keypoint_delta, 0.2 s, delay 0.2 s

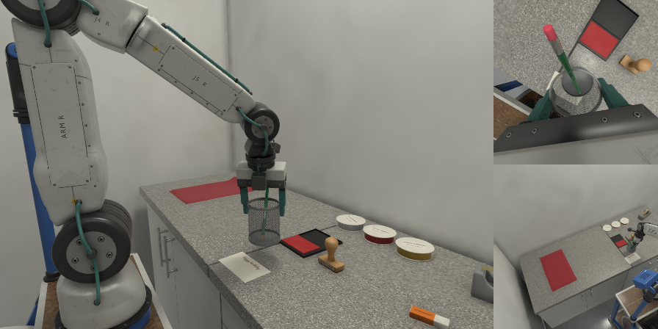R 36 260 708, 5 98 21, 97 0 -24, 79. Camera 402, -1 20 98, 100 3 0

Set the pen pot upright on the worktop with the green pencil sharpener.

R553505422524502512499501476
